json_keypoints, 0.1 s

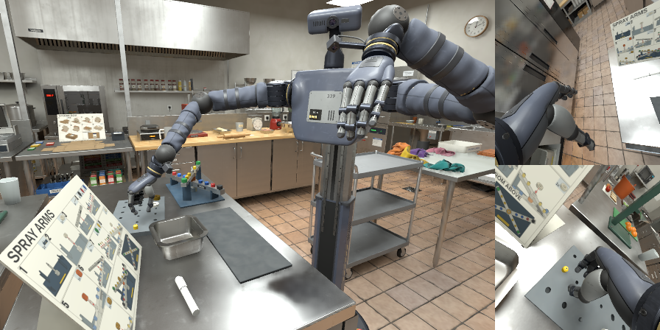R 604 -467 977, -1 0 -100, 91 -41 -1, 15, tips 15 25 124, 15 69 125, 6 43 74, -10 40 66, -21 39 60. L 564 238 1328, 0 0 -100, -100 0 0, 96, tips 15 12 123, 21 -106 124, 4 -106 125, -13 -107 122, -28 -104 102. Base. Camera 1100 383 1392, -77 -58 -26, -60 80 1
{"right": {"points": [604.7, -467.9, 1096.5, 587.5, -460.2, 976.7, 620.0, -474.7, 976.4], "thumb": [14.8, 25.3, 124.1], "index": [15.0, 68.6, 125.0], "middle": [5.9, 43.0, 74.1], "ring": [-9.7, 40.0, 66.1], "little": [-21.4, 39.1, 60.0]}, "left": {"points": [564.2, 237.6, 1447.8, 506.1, 237.5, 1327.9, 622.1, 237.6, 1327.8], "thumb": [15.1, 12.0, 123.1], "index": [21.1, -105.7, 124.2], "middle": [4.0, -106.2, 125.3], "ring": [-12.5, -106.9, 121.5], "little": [-28.1, -104.4, 102.2]}, "base": [0.0, 0.0, 0.000]}

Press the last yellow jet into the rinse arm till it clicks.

{"right": {"points": [612.6, -465.9, 1091.1, 596.3, -458.5, 971.1, 628.9, -472.7, 971.1], "thumb": [14.8, 24.9, 124.2], "index": [14.3, 68.0, 125.2], "middle": [5.7, 43.1, 74.0], "ring": [-9.7, 39.9, 66.0], "little": [-21.3, 39.1, 59.5]}, "left": {"points": [563.4, 237.3, 1448.1, 505.3, 237.3, 1328.1, 621.3, 237.3, 1328.0]}, "base": [-0.2, 0.0, 0.000]}
